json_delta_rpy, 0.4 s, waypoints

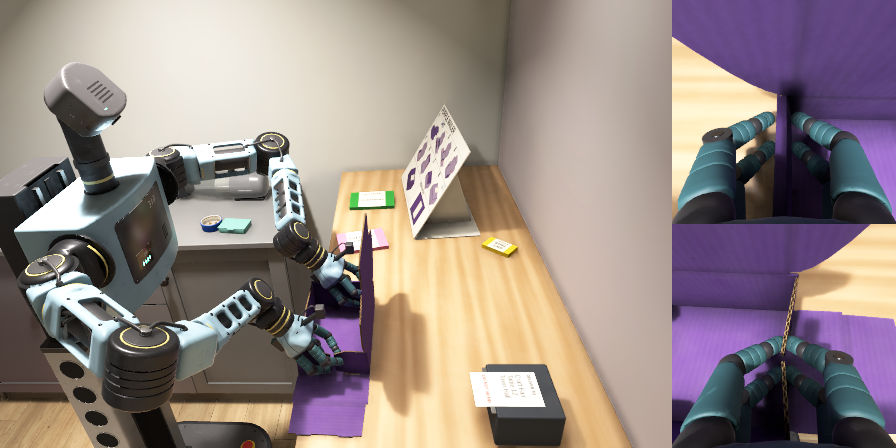R 496 -117 880, 63 3 -78, 5 -100 0, 0, tips 19 -5 130, 19 7 130, -19 6 130, -19 -6 130. L 545 97 884, 67 0 -75, -1 -100 0, 16, tips 19 15 131, 19 -17 131, -19 -16 131, -19 16 131. Base. Camera 643 -847 1643, -13 85 -51, 99 9 -9

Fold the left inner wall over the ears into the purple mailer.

{"right": {"position": {"x": 1.5, "y": 0.8, "z": -6.8}, "rotation": {"roll": -0.2, "pitch": -0.2, "yaw": 0.1}, "thumb": {"thumb_x": -1.1, "thumb_y": 23.0, "thumb_z": -15.0}, "index": {"index_x": 1.0, "index_y": -36.0, "index_z": -27.0}, "middle": {"middle_x": 1.0, "middle_y": -34.0, "middle_z": -26.0}, "ring": {"ring_x": 1.0, "ring_y": 34.0, "ring_z": -25.0}}, "left": {"position": {"x": 0.9, "y": 0.2, "z": -0.7}, "rotation": {"roll": 0.0, "pitch": 0.1, "yaw": 0.0}, "grip": 0.06, "thumb": {"thumb_x": 0.0, "thumb_y": -1.7, "thumb_z": 0.0}, "index": {"index_x": 0.0, "index_y": 6.1, "index_z": 1.2}, "middle": {"middle_x": 0.0, "middle_y": 3.2, "middle_z": 0.1}, "ring": {"ring_x": 0.0, "ring_y": 0.1, "ring_z": 0.1}}, "base": {"forward": 0.0, "left": 0.2, "turn_left": 0.0}}
